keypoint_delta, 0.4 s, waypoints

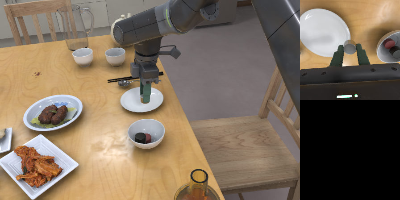R -43 497 709, -10 99 -2, 27 1 -96, 29. Camera 579, -3 59 81, 100 5 0

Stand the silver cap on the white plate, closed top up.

R483515577496500484518500504
